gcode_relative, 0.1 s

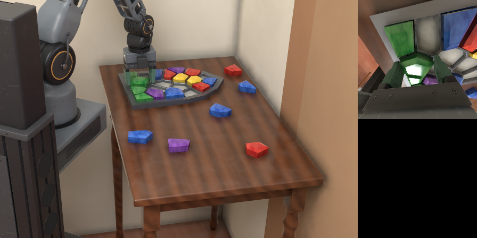R 438 -87 819, 1 -1 -100, 62 -78 1, 69. Base. Camera -1126 -833 1680, 81 31 -50, 38 -93 3

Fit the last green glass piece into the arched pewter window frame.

G91 G1 X0.0 Y0.0 Z-2.0 A0.0 B0.0 C0.0 S61.6
